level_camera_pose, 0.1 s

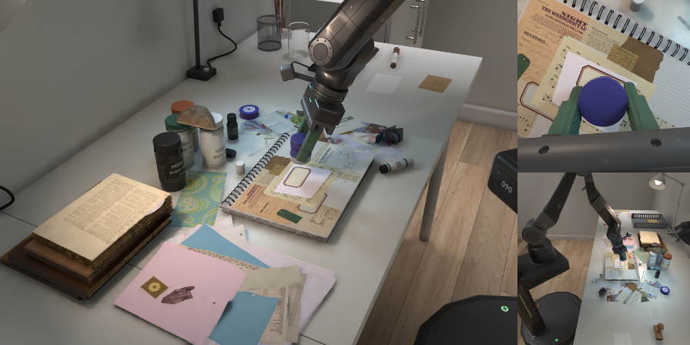R 66 559 882, -37 93 -3, -9 0 100, 41. Camera 1385, -2 57 82, 100 3 0
R517640470463593497491500600041

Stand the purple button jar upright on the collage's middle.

R517645467463593497491500600038
